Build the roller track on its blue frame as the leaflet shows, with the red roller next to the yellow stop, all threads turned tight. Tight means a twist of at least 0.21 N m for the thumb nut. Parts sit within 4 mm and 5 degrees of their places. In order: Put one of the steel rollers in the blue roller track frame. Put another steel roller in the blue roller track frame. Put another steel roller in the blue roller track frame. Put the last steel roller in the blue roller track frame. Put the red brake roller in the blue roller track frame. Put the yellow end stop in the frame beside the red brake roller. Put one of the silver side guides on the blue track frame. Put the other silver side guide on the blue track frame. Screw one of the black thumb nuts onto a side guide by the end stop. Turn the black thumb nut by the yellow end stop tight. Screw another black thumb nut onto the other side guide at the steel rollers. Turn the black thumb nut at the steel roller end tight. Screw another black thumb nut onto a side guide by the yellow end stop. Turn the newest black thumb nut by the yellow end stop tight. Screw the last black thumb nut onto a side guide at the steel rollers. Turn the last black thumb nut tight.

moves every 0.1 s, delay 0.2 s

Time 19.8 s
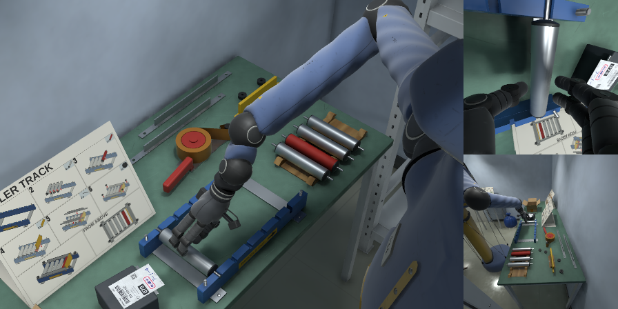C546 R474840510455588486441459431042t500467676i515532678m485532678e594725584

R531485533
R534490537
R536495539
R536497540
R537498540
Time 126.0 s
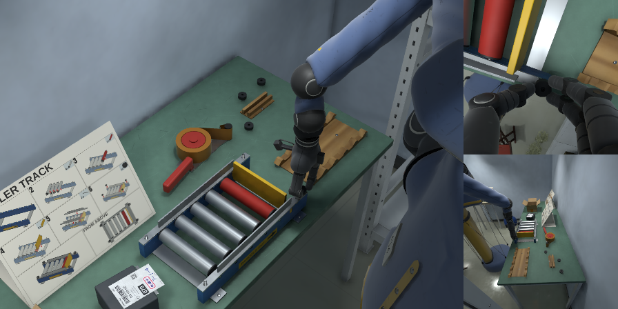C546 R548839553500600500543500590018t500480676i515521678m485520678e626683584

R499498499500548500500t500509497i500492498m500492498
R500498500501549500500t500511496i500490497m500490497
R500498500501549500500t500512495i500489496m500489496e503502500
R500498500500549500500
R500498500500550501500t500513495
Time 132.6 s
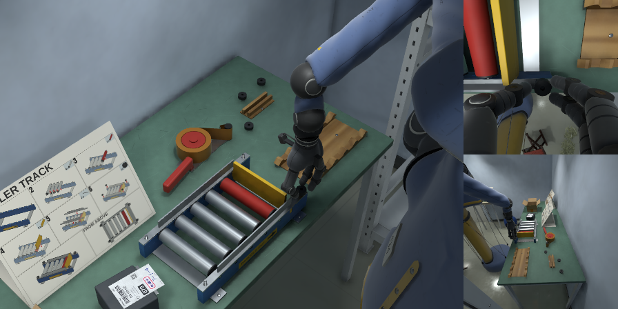C546 R548838553500600500565500576029t500474676i515525678m485525678e626683584

Rt500504500i500495500m500496500
R501498499500499500500i500498499
Rt500505498i500494498m500496498
Rt500512495i500490496m500491496
hold
R500498498500512500500t500509497i500492498m500493498
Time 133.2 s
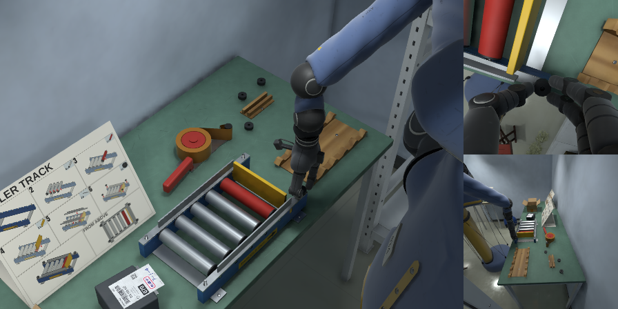C546 R548839553500600500542500591020t500478677i515522678m485521678e626683584

R500498499501532500500t500510497i500492498e502502500
R500498499501545500500m500492498
R500498499500548501500t500512496i500490497m500491497
R500499499500549500500t500513495i500489496m500489496
R500498500500549500500i500488496
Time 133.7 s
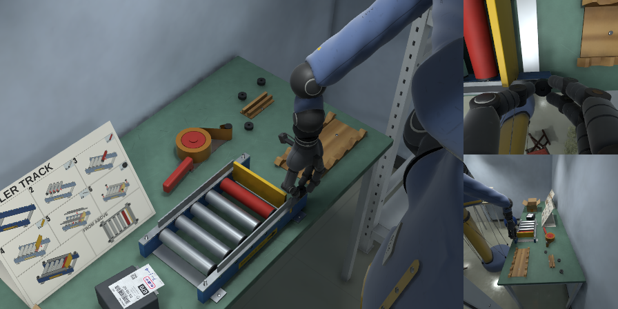C546 R548839553500600500579500561019t500480676i515521678m485520678e626684584

R500498500501549500500t500514494
R501498500501549500500
R501498500500548500500e502503500
R501498500500548500500
R501498499500549500500
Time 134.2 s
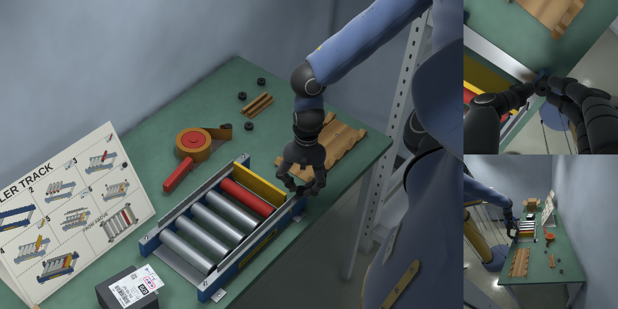C546 R548839554500600500597500476018t500480676i515521678m485520678e626683584

R502498499501549500500
R502498499501549500500
R502498499500549500500
R502498499500549500500
R502498499500549500500
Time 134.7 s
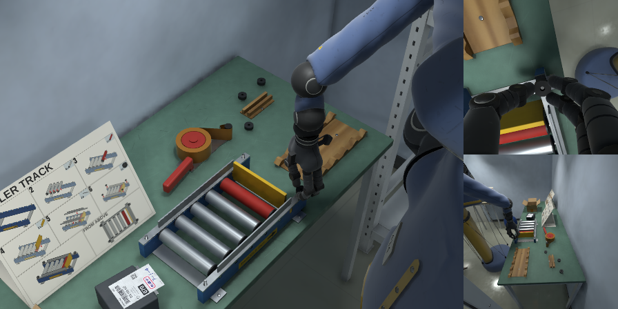C546 R548839554500600501541501409018t500480676i515521678m485520678e627683584

R502498498500549500500e504501499
R502498498500548500500
R502498498500548500500
R502498498500549500500
R502498497500549500500
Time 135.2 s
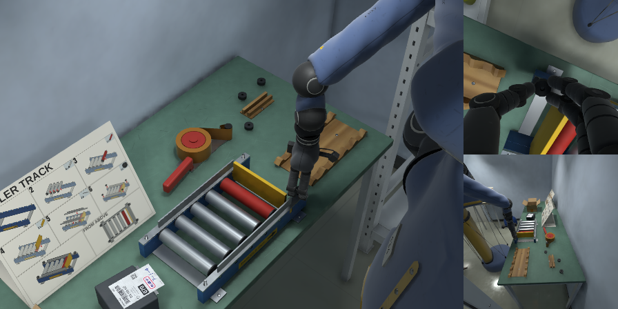C546 R549839554500600500455500411018t500479676i515520678m485520678e628683584

R501498497500549500500
R501498497500549500500
R501498497500549500500
R501498497500548500500e502503500
R501498497500548500500
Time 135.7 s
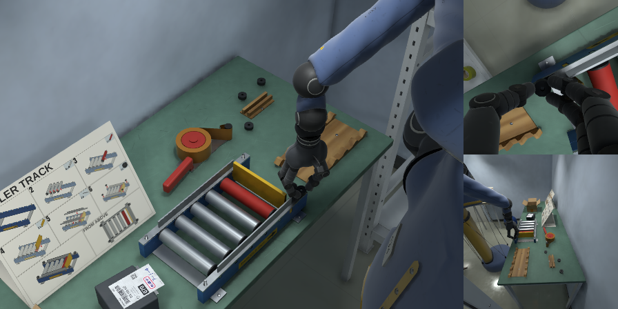C546 R549839554500600500402500481018t500479676i515520678m485520678e627683584

R500498497500549500500
R500498497500549500500
R500498497500549500500
R500498497501548500500t500512495i500490496m500491497
R500498498501535500500t500505498i500495499m500496499
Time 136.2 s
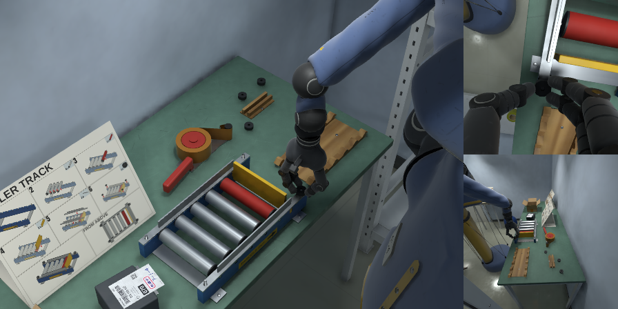C546 R549839553500600500424500565018t500480676i515521678m485520678e627684584

R500498498500518500500t500499500i500499500m500501500
Rt500498500i500501500m500501500
Rt500497500i500503500m500502500
Rt500497500m500502500
hold
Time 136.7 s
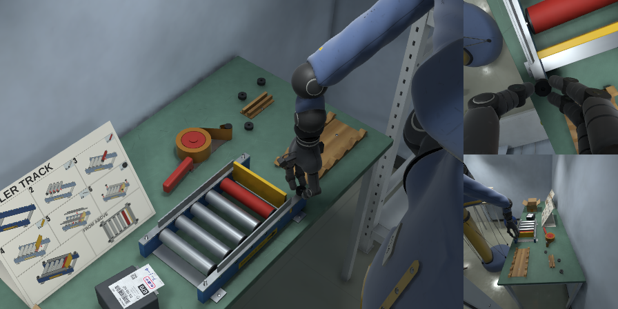C546 R549839553500600500457500590022t500478676i515522679m485522678e627684584

hold
R501498499500486501500i500501500
R501497500500466501500t500499500
R501497500500455500500m500501500e502501500
R501497500500452500500
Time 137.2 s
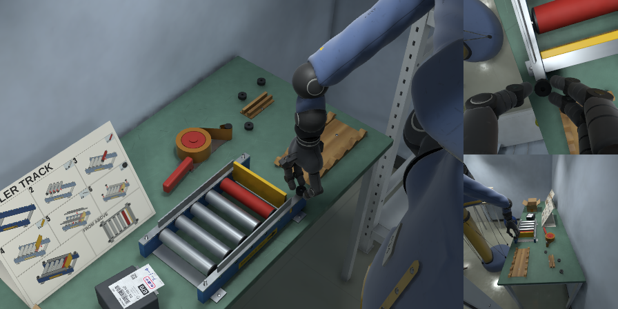C546 R549839553500600500444500583026t500475676i515525679m485524678e627684584

R501497500500451500500t500499501
R502497500500451500500
R500497500500451500500t500499500i500500499
R500497500500451500500
R501497500500451500500
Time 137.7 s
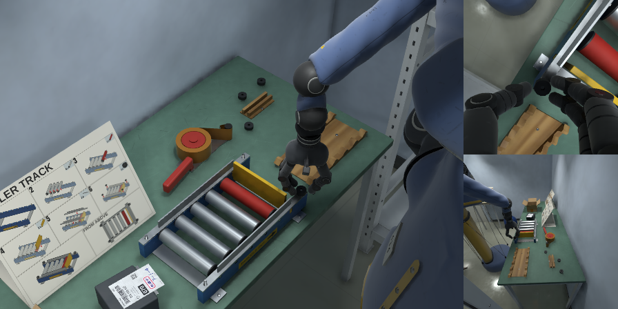C546 R549838554500600500400500509029t500474677i515525679m485525678e628683584

R500497500500451500500e501501500
R500497499500452500500
R499497499500452500500
R500498499500451500500
R499499499500451500500
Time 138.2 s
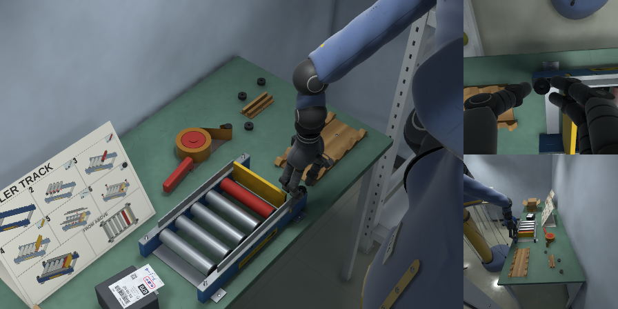C546 R549837554500600500431500428029t500473676i515525678m485525678e628683583

R499499499500452500500
R499499499500452500500
R500500499500451500500e501503500
R499500498500451500500
R499500498500452500500
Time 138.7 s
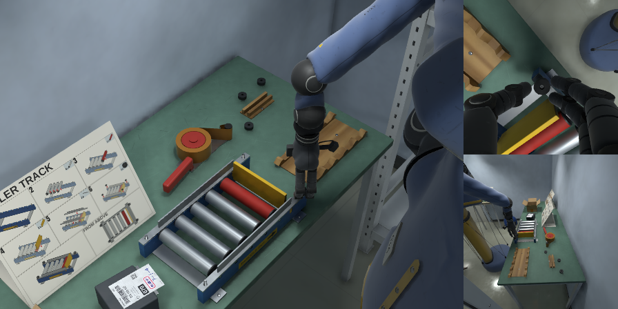C546 R548837554500600500514500401029t500473676i515525678m485525678e627682584

R500500498500451500500
R500500498500451500500
R500500497500452500500
R501500497500452500500
R501500497499452500500
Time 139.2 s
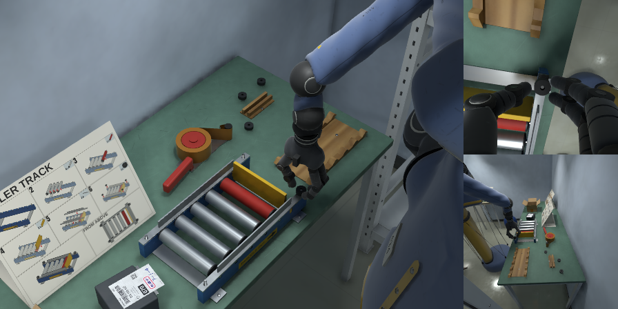C546 R547838554500600500587500450029t500473676i515525678m485525678e626683584

R500499498499461501500t500508500i500492500m500495500
R500499499500478501500t500510500i500491500
R501499499500492500500t500504500i500500501m500495500
Rt500499500i500502500m500498500
Rt500506498i500494498m500496499
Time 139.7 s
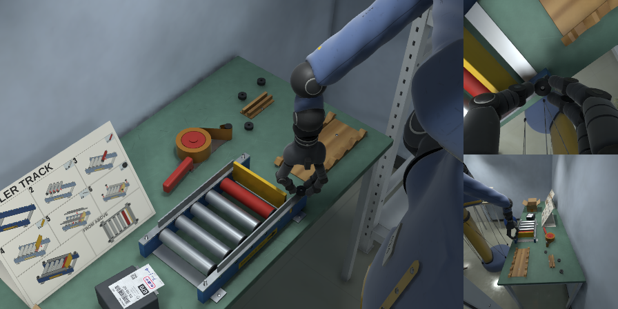C546 R547838553500600500599500512020t500479677i515522679m485522678e626683584

Rt500511496i500489496m500492497
Rt500511496
R501499499501511500500i500490497m500492497
R501499499501530500500e502502500
R501499499500543500500
R501499500500548500500t500512496i500490497m500492497
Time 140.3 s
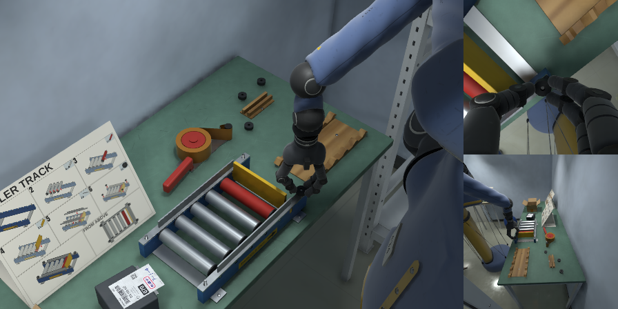C546 R547839553500600500600500500018t500479676i515521678m485520678e626683584

R501499499500549500500t500513495i500489496m500491497
R501498499500550500500t500515494i500488496m500490496
R502498499500549500500
R502499499501548500500
R502499499501549500500e501503500
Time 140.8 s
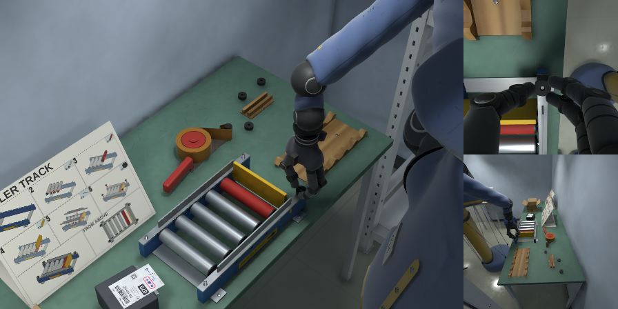C546 R548839554500600500563500422018t500480676i515520678m485519678e626683584

R502499499500550500500
R502499498500549500500
R502499498500549500500
R501499498500549500500
R501498498500549500500
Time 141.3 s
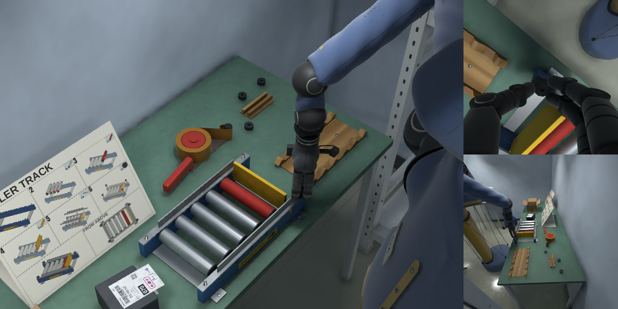C546 R548839554500600501479501402017t500480676i515520678m485519677e627683584

R502498498500549500500
R501499498500549500500e502502500
R501499497500549500500
R501498497500549500500
R501499497500549500500
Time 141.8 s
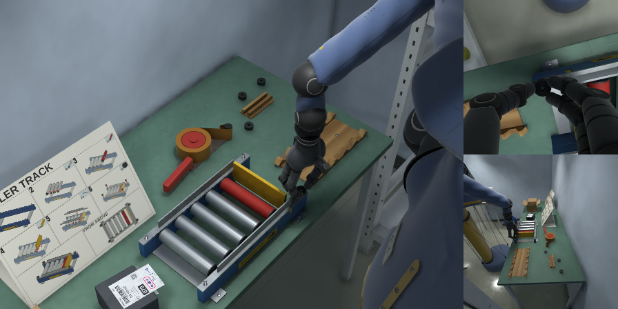C546 R549839554500600500410500456017t500480676i515520678m485519677e627683584

R501499497500549500500
R500498497500549501500
R500498497501548501500e504501499
R500499497501549500500
R500499498500549500500
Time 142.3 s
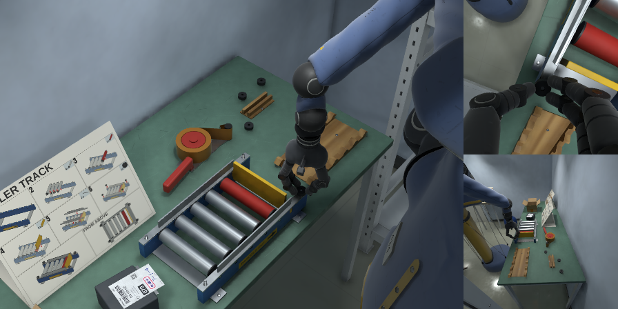C546 R549839553500600500410500544017t500480676i515520678m485519677e627683584

R500498498500542500500t500508497i500493498m500494498
R500498498500525500500t500501500i500499500m500499500
R500499499500510500500t500499500i500501500m500501500
Rt500497500i500502500m500502500
R501499499t500496500i500503500m500503500
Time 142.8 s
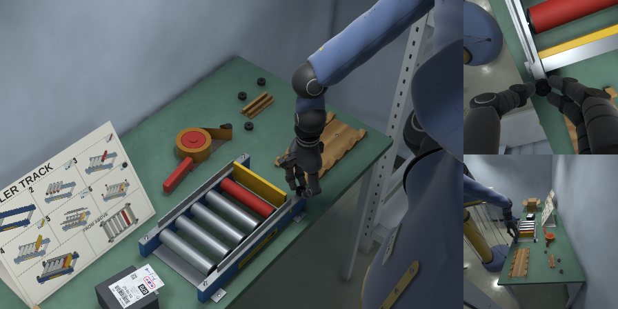C546 R549839553500600500457500590019t500480676i515521678m485521678e627684584

hold
hold
R501498499500480500500m500500499
R501497499500461500500t500499500m500500499
R501497499500453500500m500501500
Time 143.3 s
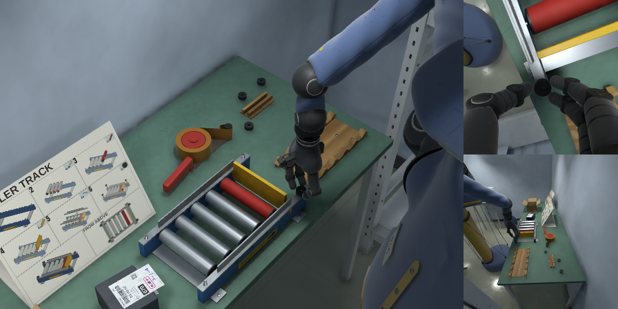C546 R549839553500600500455500590026t500475676i515524679m485524678e627684584

R501497500500453500500t500499500
R501497500500452500500t500499500e505499499
R501497500500452500500
R500497500500452500500
R501497500500452500500
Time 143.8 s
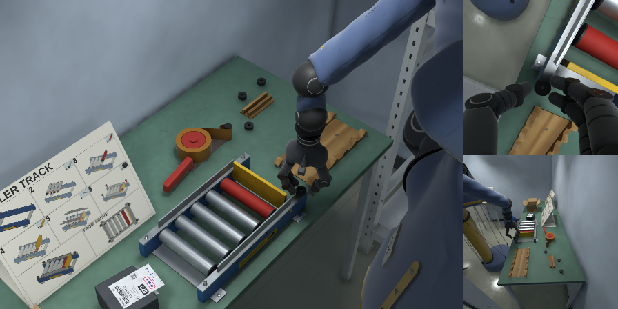C546 R549838553500600500403500524028t500474676i515524679m485525678e628683584

R500497500500452500500
R500498500500452500500
R500499500500452500500
R500499500500453500500
R500500499500453500500
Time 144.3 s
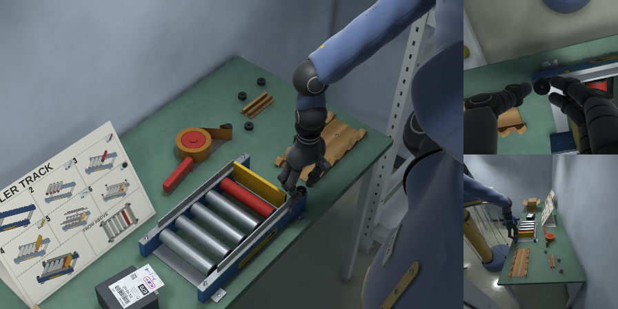C546 R549837554500600500420500440028t500474676i515524679m485525678e628683584

R500500499500452500500e501503500
R499500499500452500500
R499500499500452500500
R499500498500452500500
R499500498500452500500
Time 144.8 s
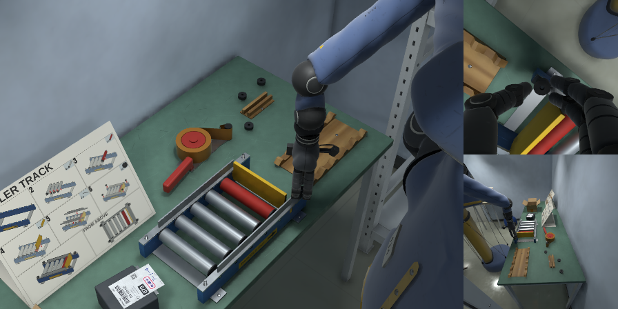C546 R548838554500600500496500400028t500474676i515524679m485525678e628683584

R500500498500453500500
R500500498500453500500
R500500498500452500500
R500500497500452500500
R500500497500452500500
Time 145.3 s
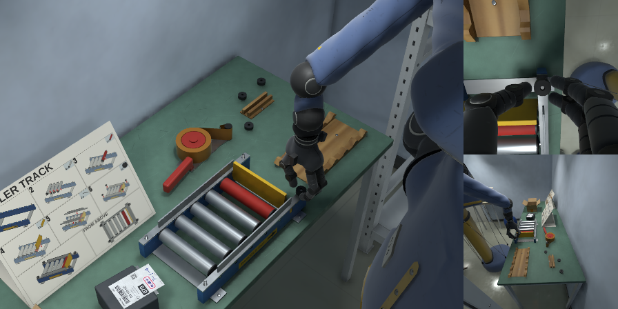C546 R548839554500600500574500433028t500474676i515524679m485525678e626684584

R501500497500452500500e502502500
R501500498500453500500
R501499498500467500500
R501499498500485500500
hold
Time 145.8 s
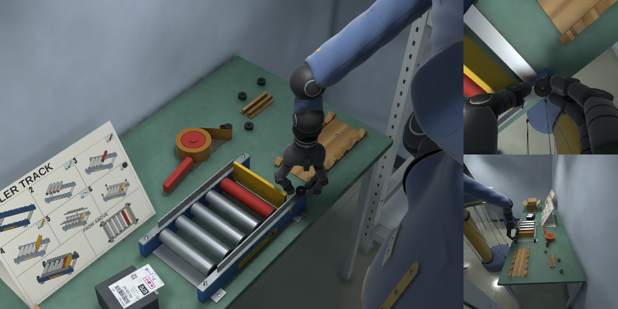C546 R548840553500600500599500513028t500474676i515524679m485525678e626684584

hold
Rt500501500i500497499m500499500
Rt500505500i500494499m500491500
hold
Rt500505500i500500499m500496500
Rt500501500i500498500
Rt500512495i500490496m500491496
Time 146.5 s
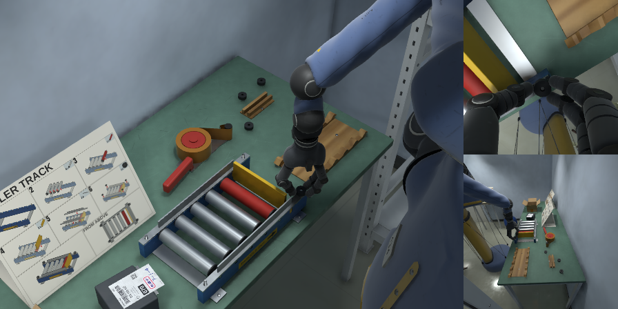C546 R548840553500600500598500519021t500477677i515522678m485520678e626684584

Rt500522490i500481493m500482493
Rt500527487i500477491m500478491
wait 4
R501497499
hold
hold
R500497500500519500500
R500497500500539500500
R501497501500547500500
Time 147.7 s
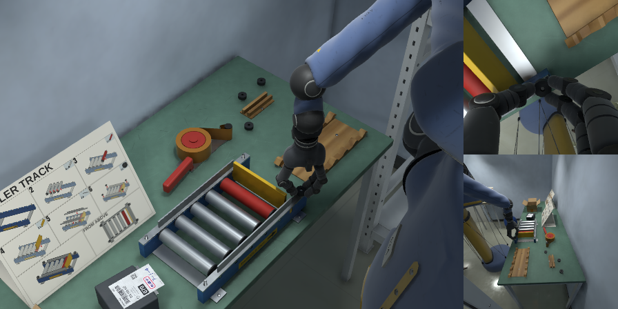C546 R548840553500600500598500519016t500480676i515520677m485518677e625684584

R501497501501547500500
R501497500501543500500
R501497500501538500500
R502497500500532500500
R502497500500526500500
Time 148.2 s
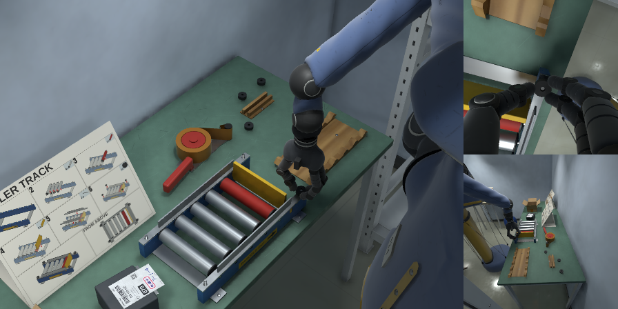C546 R547840554500600500584500446016t500480676i515520677m485518677e625684584

R502497499500516500500
hold
hold
hold
R501497498501515500500
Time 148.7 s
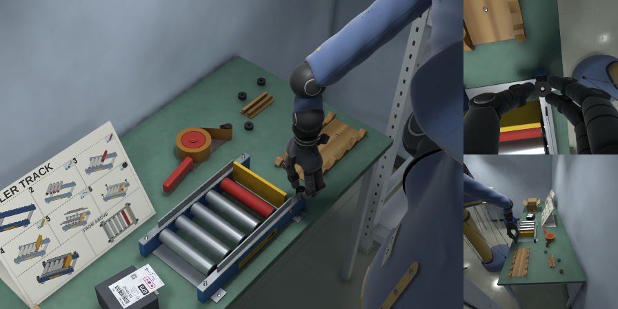C546 R548840554500600500559500419017t500480676i515520677m485518678e626684584

R502497499501526500500
R501497498500520501500m500478491e503502500
Ri500483493m500476490
R499498498500503500500
hold
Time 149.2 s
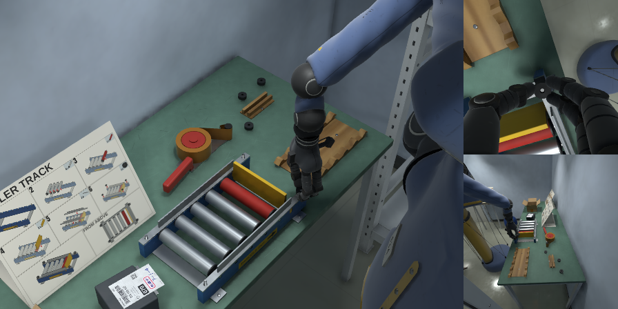C546 R548840554500600500539500408016t500480676i515517677m485520678e626684584

hold
Rt500520491i500488495m500481492
Rt500507498i500496499m500493498
Rt500499500i500501500m500501500
Rt500498500i500502500m500502500
Rt500497500i500503500m500503500
R499498498t500497500i500503500m500504500
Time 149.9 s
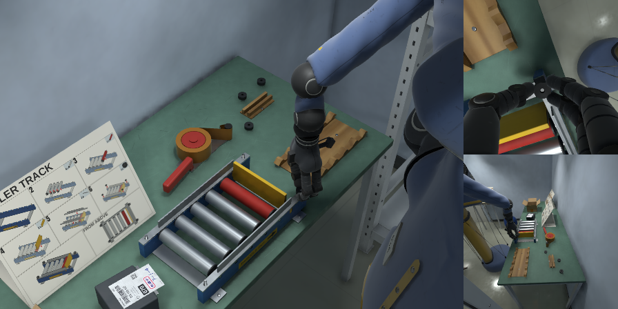C546 R548840554500600500537500407019t500478676i515518678m485522678e626684584

Rt500495500i500506500m500504500
Ri500507500
hold
Ri500502500
R501497499
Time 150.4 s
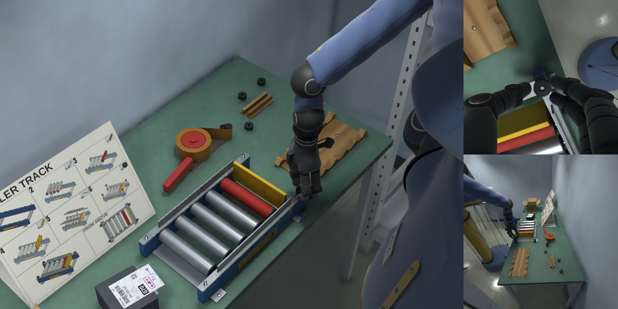C546 R548839554500600500536500407031t500472676i515525678m485527678e626684584

R501491499i500499500
R501482499
R500471498
R500465499
R501469499
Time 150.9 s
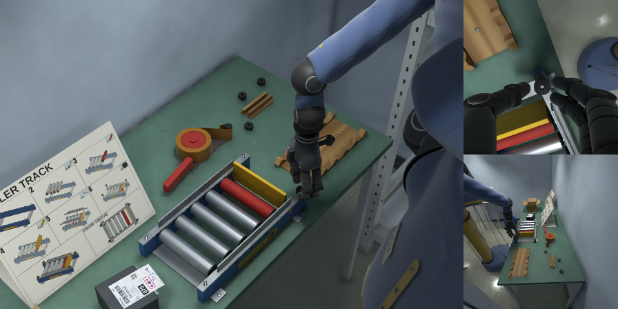C546 R548836554500600500537500407033t500472676i515527678m485527678e628682583

R501478499
R500488499
hold
hold
hold
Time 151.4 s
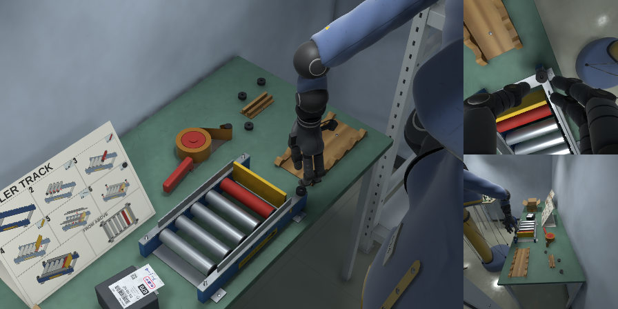C546 R548823554500600500537500407033t500472676i515527678m485527678e634677582

hold
hold
R501499498
R501499498
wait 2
B500499500
B499494500
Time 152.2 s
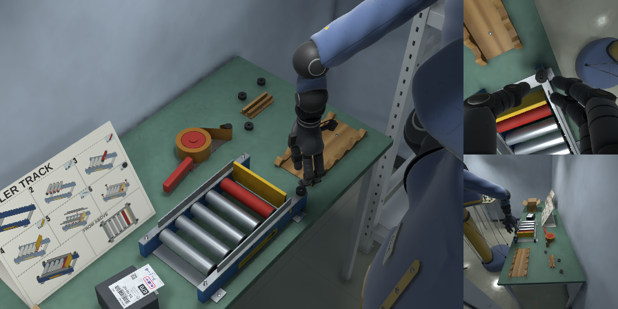C546 R548823554500600500536500407033t500472676i515527678m485527678e633677582

B499487500
B498480500
B498475500
B497470500
B497465500
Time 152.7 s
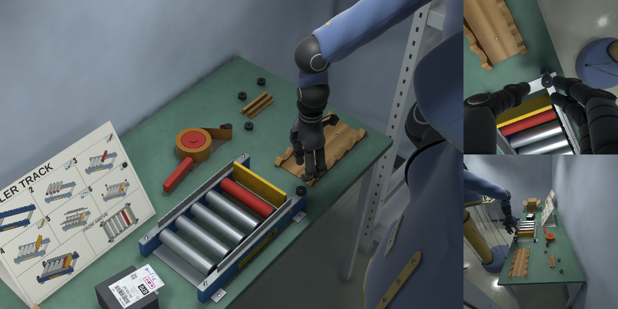C546 R550823560500600500536500407033t500472676i515527678m485527678e635677586

B496462500
B496461500
B496461500
B497462500
B497465500
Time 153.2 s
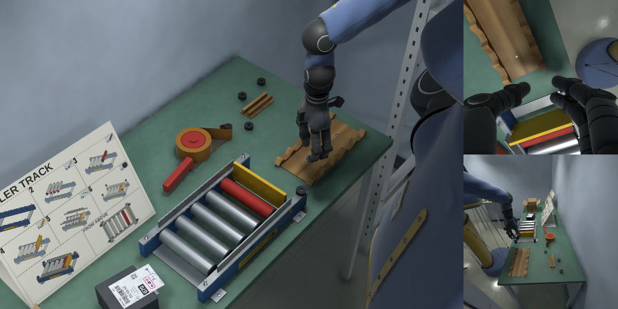C546 R556823578500600500536500407033t500472676i515527678m485527678e640677604

B497469500
B497474500
B498480499
B499487499
B500494500
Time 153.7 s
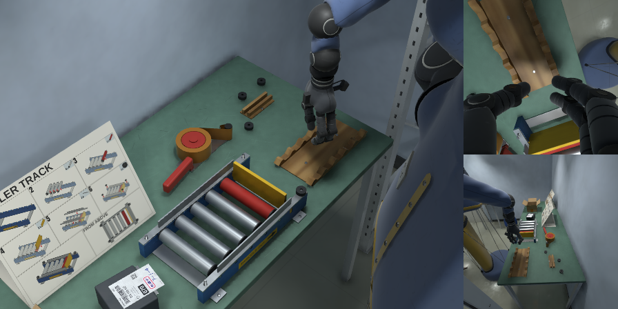C546 R561824594500600500536500407033t500472676i515527678m485527678e645677621

hold
hold
hold
hold
R498500507t500499500i500501500m500501500
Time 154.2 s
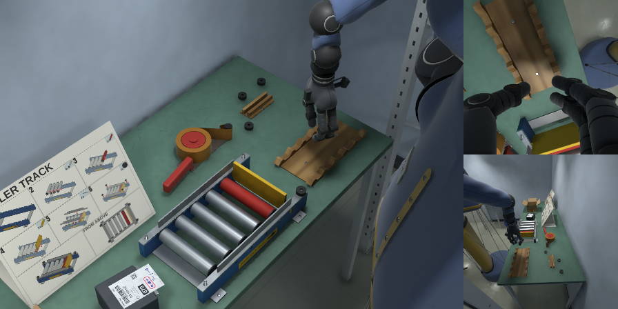C546 R561823596500600500536500407033t500472676i515527678m485527678e647677624

R495500515
R490500525500499500500
R486500534500498500500
R483501541500497500500
R483501545501496500500
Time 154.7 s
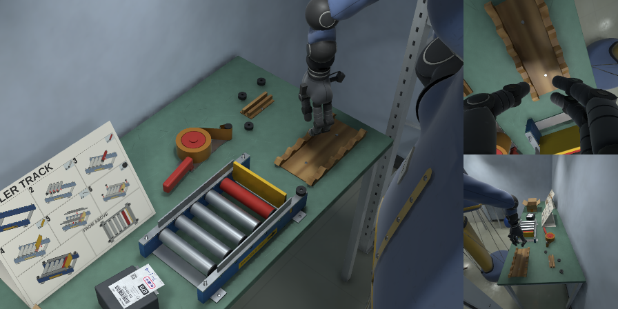C546 R558824605500600500537500407034t500471676i515528678m485528678e646677624

R482501547501496501500
R482501547501496501500
R482501547501496500500
R482501547501496500500
R481501546501496500500
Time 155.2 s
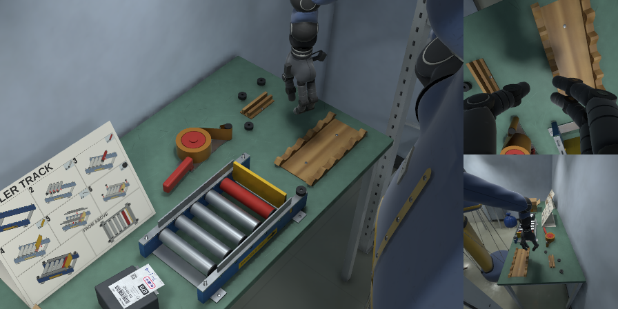C546 R548825630500600499544500410035t500471676i515528678m485528678e641681626

R481501546501497501500
R482501546501496501500
R482501547501496500500
R482501546501496500500
R482501547502496500500
